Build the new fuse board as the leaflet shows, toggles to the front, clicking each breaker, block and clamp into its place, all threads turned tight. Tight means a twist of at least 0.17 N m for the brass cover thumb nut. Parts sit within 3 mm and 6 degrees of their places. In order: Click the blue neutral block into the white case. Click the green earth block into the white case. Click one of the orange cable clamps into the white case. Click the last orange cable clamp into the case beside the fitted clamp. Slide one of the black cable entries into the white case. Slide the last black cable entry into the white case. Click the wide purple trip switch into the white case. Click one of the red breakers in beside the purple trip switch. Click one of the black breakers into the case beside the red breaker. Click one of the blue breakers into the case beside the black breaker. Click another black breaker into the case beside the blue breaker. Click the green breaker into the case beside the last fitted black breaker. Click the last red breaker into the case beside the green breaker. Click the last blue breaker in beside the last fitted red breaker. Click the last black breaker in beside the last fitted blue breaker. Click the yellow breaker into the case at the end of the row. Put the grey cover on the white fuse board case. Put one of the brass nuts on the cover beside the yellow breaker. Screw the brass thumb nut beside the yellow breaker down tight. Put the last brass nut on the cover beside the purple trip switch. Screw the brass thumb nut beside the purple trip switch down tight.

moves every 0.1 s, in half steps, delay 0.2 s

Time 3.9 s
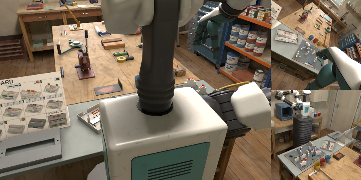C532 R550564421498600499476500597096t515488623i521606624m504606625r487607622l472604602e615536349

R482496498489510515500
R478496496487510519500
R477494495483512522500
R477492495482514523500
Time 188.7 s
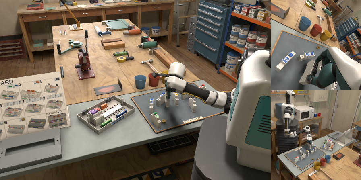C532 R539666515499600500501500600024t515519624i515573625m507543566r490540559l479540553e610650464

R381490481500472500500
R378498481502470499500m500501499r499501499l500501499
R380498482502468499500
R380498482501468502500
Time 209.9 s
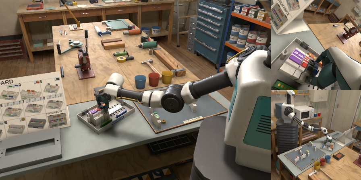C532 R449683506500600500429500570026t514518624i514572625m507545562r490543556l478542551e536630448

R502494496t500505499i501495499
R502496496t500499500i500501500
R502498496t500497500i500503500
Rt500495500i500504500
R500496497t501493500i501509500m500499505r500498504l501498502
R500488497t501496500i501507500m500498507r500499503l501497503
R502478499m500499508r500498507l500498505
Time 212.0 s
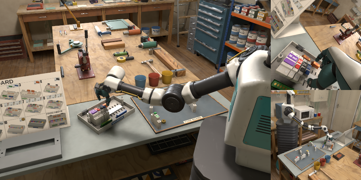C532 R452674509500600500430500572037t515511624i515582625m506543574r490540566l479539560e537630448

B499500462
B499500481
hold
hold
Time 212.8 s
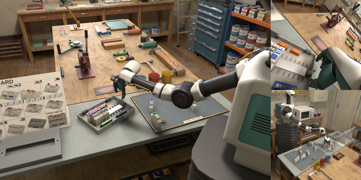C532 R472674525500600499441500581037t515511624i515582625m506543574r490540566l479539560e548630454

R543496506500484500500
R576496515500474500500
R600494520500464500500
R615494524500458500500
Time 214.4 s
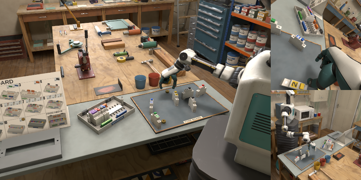C532 R546673542500600500400500498037t515511624i515582625m506543574r490540566l479539560e623627485

R608494524498462501500
R584494519500470500500
R557494511500478500500
R530494504
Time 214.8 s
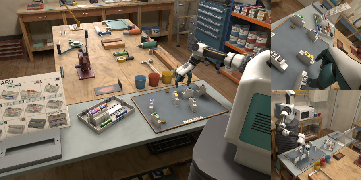C532 R569673547500600500405500469037t515511624i515582625m506543574r490540566l479539560e632614490

hold
hold
hold
R499508498
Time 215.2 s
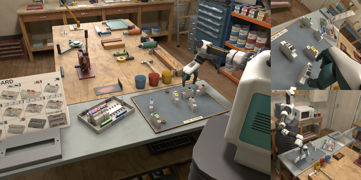C532 R577672549499600500408499460037t515511624i515582625m506543574r490540566l479539560e632611491

R499522498
R498534497
R500540497500500497500
R499534496
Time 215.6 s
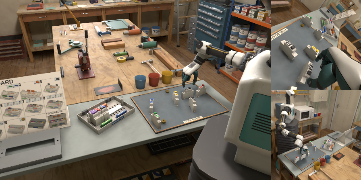C532 R577674549500600500408499460037t515511624i515582625m506543574r490540566l479539560e631613490

R499524496
R499512496
hold
hold
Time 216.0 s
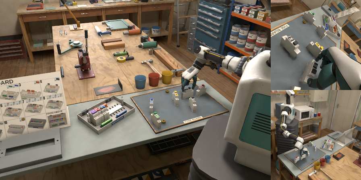C532 R577682549501600500408500460037t515511624i515582625m506543574r490540566l479539560e627618489

R500496497
hold
Rt500505500i500495500
hold
Ri500495500
Rt500504500i500495500
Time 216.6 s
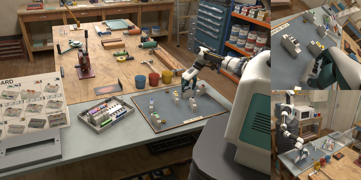C532 R577683549501600500408501460035t515512624i515581625m506543574r490540566l479539560e626618489

hold
Rt500504500i500495500
Rt500502500i500498500
Rt501509499i501491499m500500498r500500498l500501498
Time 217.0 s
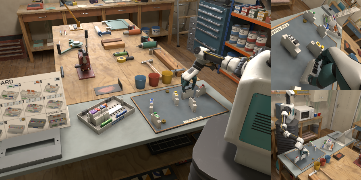C532 R577683549501600500408501460027t515517624i515575625m506543574r490540566l479539560e626618489

Rt501516497i502484497m500500497r500500497l501500497
Rt501518496i502482496m500500497r500500497l501500497
R500488497t501520496i502480496m500500497r500500497l501500497
R500474497t501519496i502480495m500500497r500500497
R500452497m500500497r500500497l500500498
R499432496m500500497r500500497l500500498
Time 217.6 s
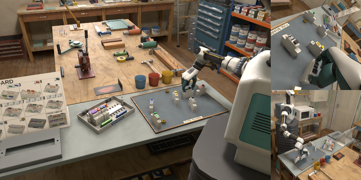C532 R577682549501600500408501460024t515519624i515574625m507543570r490540562l479539556e627618489

R499418496
R499416496m500500497r500501497l500501498
R499428496
R500446497
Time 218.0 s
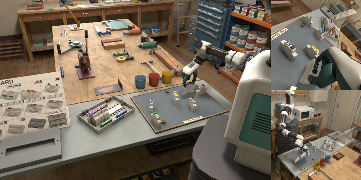C532 R577671549501600500408501460024t515519624i515573625m507543567r490540559l479539553e632611491

R500466497m500501498r499501499l500501499
R500482497
hold
Rm500501499r500502499l500501499
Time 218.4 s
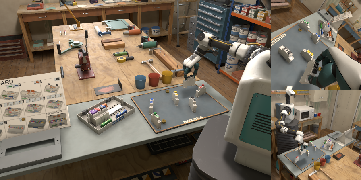C532 R577660549501600500408501460025t515519624i514573625m507544564r490541557l479540552e636604492

hold
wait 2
B499499503
B497496511
B495491523
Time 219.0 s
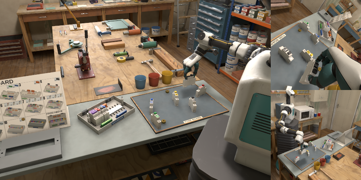C532 R577660549501600500408501460025t515519624i515573625m507545562r490543556l478542550e636603492

B493486535
B490482546
B488478557
B487475563
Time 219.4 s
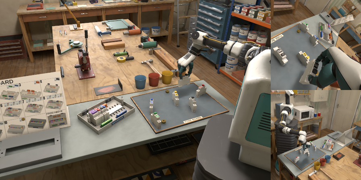C532 R567660551501600500412501453025t515519624i515573625m507545562r490543556l478542550e632604497

B486472570
B485471575
B485470576
B486470575
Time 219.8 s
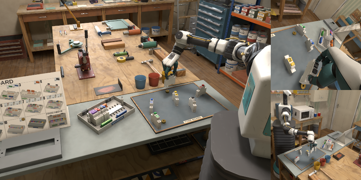C532 R544660551501600500423501436025t515519624i515573625m507545562r490543556l478542550e619604511

B486471574
R499496496 B486473570
B487476562
B489479554
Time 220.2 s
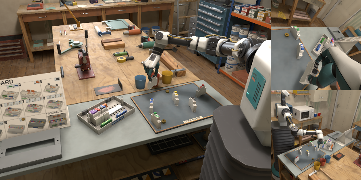C532 R518660546501600500440501420025t515519624i514573625m507545562r490543556l478542550e599603524

B491483545
B493487534
B495492522
B498496509
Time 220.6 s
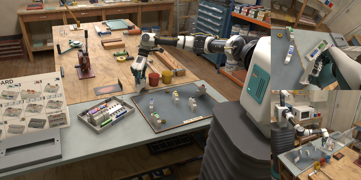C532 R502660539501600500453501412025t515519624i514573625m507545562r490543556l478542550e584603531

hold
hold
Rt500519496
hold
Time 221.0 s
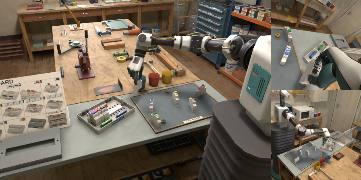C532 R499660538501600500455501411025t515519624i514573625m507545562r490543556l478542550e580603532

hold
R494496492500510500500
R484496484500522500500
R473496475500536500500
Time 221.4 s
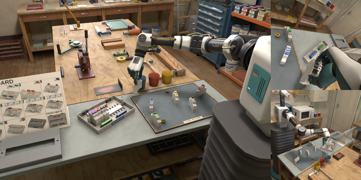C532 R499660538501600500454501411025t514519624i515573625m507545562r490543556l478542550e580603532

R463498472500548500500
R454498466501558502500
R450498464501564502500
R449498463501566502500
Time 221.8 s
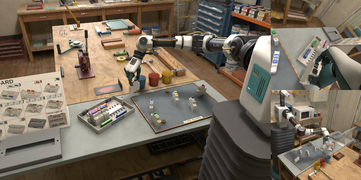C532 R492660534501600500433501426025t514519624i515573625m507545562r490543556l478542550e582602533

R448498461501566502500
R446498462501564502500
R446498462500564503500
R445498463501566502500
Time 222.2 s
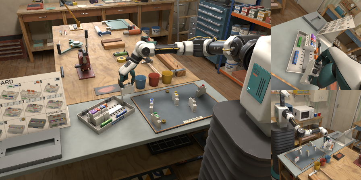C532 R482661527501600500407501462025t514519624i515573625m507545562r490543556l478542550e584607532

R447498464501566502500
R446498462501566502500
R447498464502566499500
R447498464502566499500
